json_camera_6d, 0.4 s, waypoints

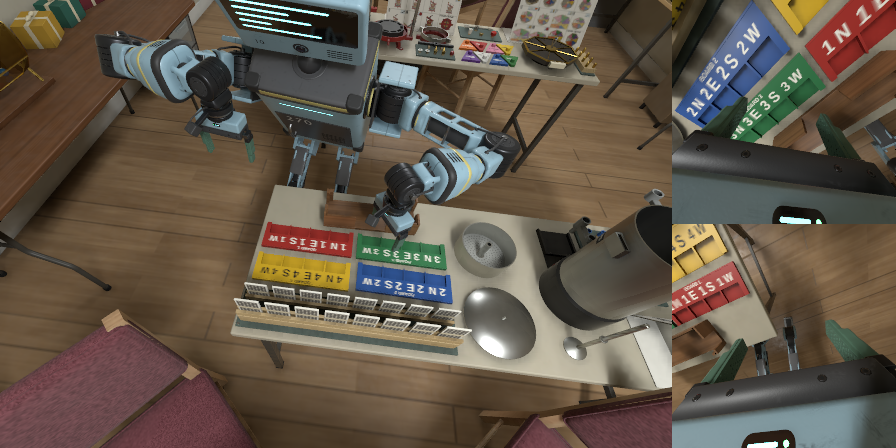R -286 -196 826, -6 56 83, -96 -25 10, 110. L 140 25 858, -7 56 83, -45 -76 47, 97. Base. Camera 833, 6 -56 -83
{"right": {"position": [-0.286, -0.196, 0.826], "rotation": [-0.263, 0.789, -0.555, -0.963, -0.252, 0.097], "gripper": 0.110}, "left": {"position": [0.140, 0.025, 0.858], "rotation": [-0.890, 0.342, -0.303, -0.452, -0.756, 0.474], "gripper": 0.097}, "base": [0.000, 0.000, 0.000]}

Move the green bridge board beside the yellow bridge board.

{"right": {"position": [-0.286, -0.196, 0.825], "rotation": [-0.263, 0.789, -0.555, -0.963, -0.253, 0.097], "gripper": 0.110}, "left": {"position": [0.201, 0.052, 0.906], "rotation": [-0.998, -0.064, -0.029, 0.036, -0.826, 0.563], "gripper": 0.097}, "base": [0.000, 0.000, 0.000]}
